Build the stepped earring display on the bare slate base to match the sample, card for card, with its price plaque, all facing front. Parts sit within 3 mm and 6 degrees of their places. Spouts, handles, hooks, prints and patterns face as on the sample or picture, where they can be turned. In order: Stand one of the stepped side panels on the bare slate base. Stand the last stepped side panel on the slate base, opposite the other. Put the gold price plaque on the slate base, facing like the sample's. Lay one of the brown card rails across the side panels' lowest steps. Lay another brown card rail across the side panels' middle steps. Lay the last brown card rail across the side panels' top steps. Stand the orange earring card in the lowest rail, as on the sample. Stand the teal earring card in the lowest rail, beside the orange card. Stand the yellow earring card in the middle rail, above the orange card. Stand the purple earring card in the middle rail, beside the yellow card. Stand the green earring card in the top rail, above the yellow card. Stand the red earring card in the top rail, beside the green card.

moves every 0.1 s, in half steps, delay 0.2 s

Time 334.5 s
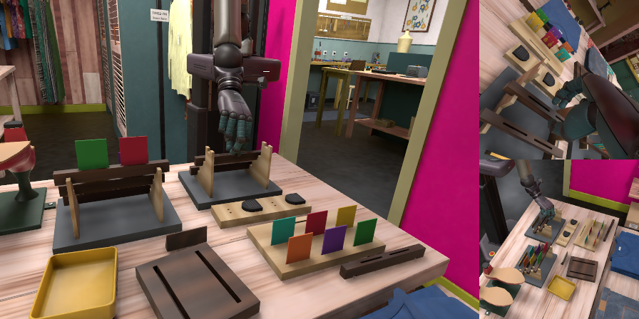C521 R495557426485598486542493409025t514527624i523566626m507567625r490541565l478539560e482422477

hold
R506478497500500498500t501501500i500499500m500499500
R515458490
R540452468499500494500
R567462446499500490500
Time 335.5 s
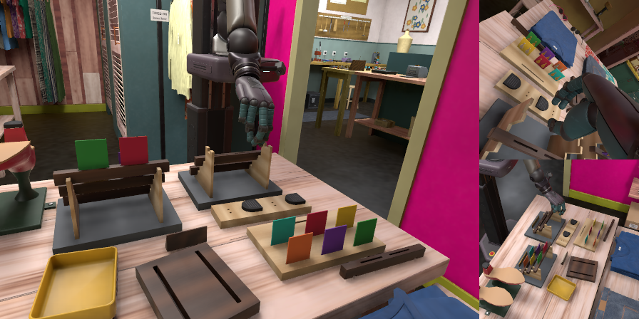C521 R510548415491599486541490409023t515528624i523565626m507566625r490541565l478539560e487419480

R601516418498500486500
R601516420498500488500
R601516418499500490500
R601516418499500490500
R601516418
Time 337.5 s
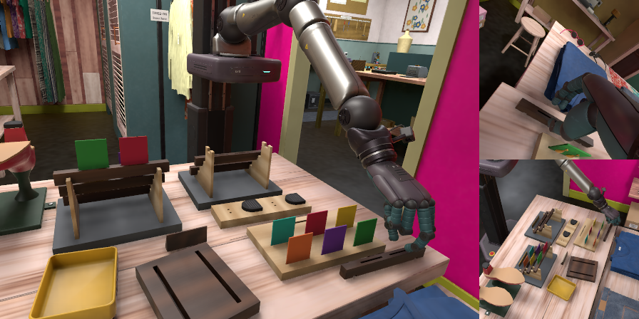C521 R574574364506599485539484409023t515528624i523565626m507566625r490541566l478539560e528475462

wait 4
R496502501500498500500
R496508501
R498518500
R500524500
R502526498
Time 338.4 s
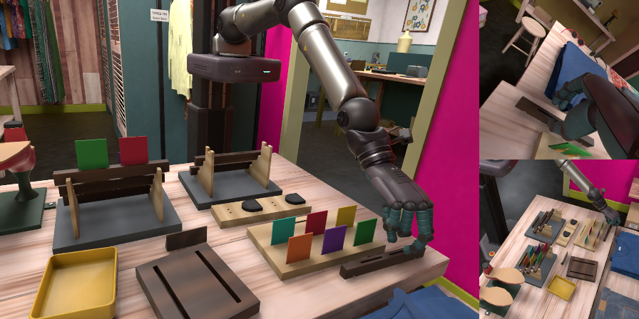C521 R573575364506599486539484409023t515528624i523565626m507566625r490541566l478539560e528475461

R500524498
R500518498
R498510500
hold
hold
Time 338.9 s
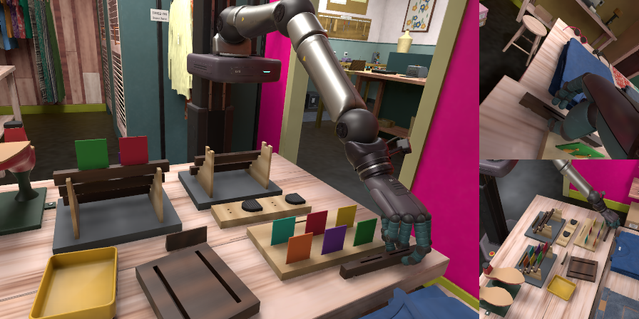C521 R574580364506599486539484409023t515528624i523565626m507566625r490541566l478539560e528481461

hold
R498500502t500505500i500494500m500495500
R499500504
Rt500505500i500493499m500495500
Rt500504500i500493499m500495500
Rt500499500i500499500m500495500
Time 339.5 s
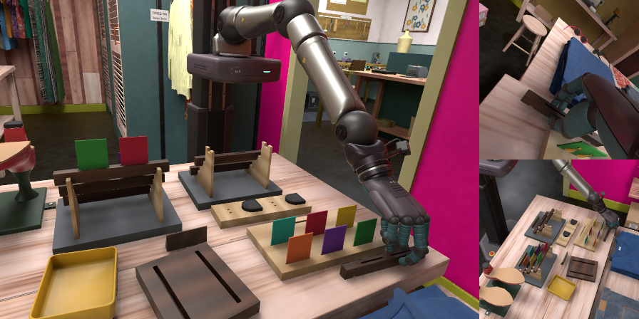C521 R574581364506599486539484409014t515532624i523560626m507561625r490541566l478539560e528482461

Rm500495500
Rt500506498i500497499m499499499
Rt501513497i499494498m499498498r500500498l501500498
Rt501518495i499492497m499495497r500500497
Rm500494497l501500497
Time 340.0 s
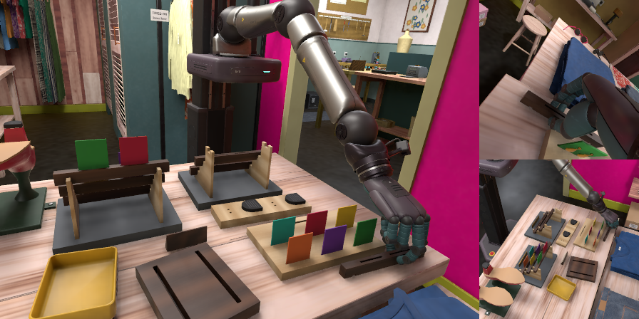C521 R574581364506599486539484409012t515531624i524558626m506558626r490541565l478539559e528481461

Rt501515495r500500497
Ri498492497m500493497r500500497l501500498
Rl500500498
Rt502515495r500500497l500500498
hold
Rr500501497l500501498
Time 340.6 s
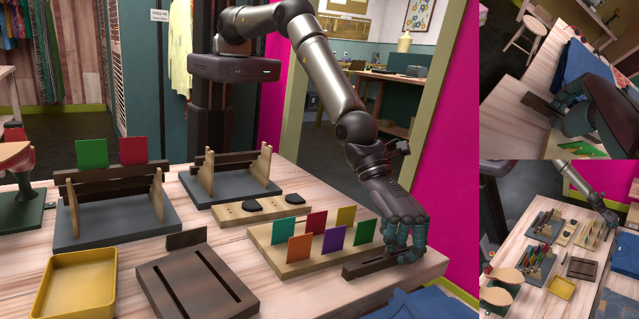C521 R574581364506599486539484409010t515533624i523558625m507558625r490540560l479539555e528481461

R498496502
R496484503
R497472505r499501499l500501498
R495464507
R495466509
R497474507r500501499
